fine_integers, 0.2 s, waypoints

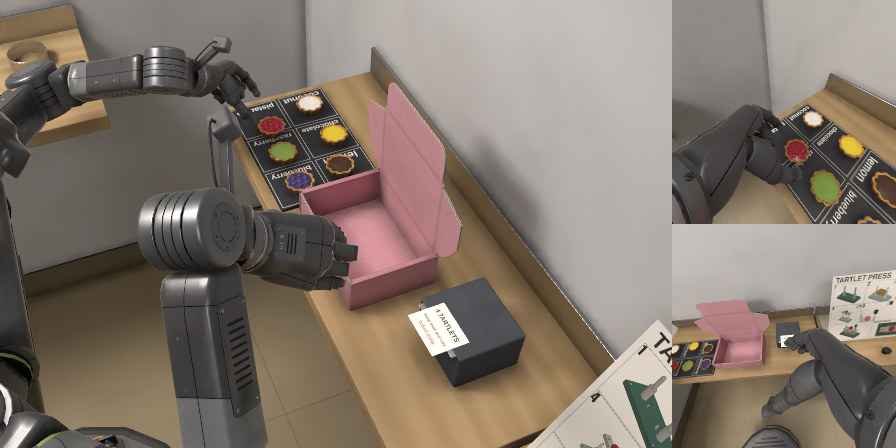R 429 -192 337, 8 61 -79, 92 -34 -18, 96, tips 15 -12 123, 21 106 124, 4 106 125, -13 107 122, -28 104 102. L 553 366 85, 55 -24 -80, -37 -93 2, 44, tips 15 -6 125, 15 -87 125, 6 -44 74, -9 -40 66, -22 -39 60. Base. Camera 252 -736 985, 27 62 -74, 92 -39 1
42856,-19157,33729,-21587,-14061,-5752,9600,1496,-1205,12306,2110,10564,12424,396,10632,12533,-1253,10668,12163,-2813,10436,10223,55320,36583,8481,28043,-5328,9203,4444,1546,-615,12470,1518,-8750,12523,591,-4368,7432,-940,-4004,6593,-2161,-3871,6001,0,0,0

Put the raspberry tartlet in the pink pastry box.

45840,-22416,30569,-21855,-14021,-7000,9600,1492,-1200,12307,2112,10562,12425,393,10631,12533,-1256,10666,12164,-2815,10434,10224,56223,37173,7322,27794,-6874,8608,4437,1539,-605,12469,1530,-8810,12605,591,-4367,7379,-940,-4005,6600,-2131,-3877,6029,-2,-7,-1
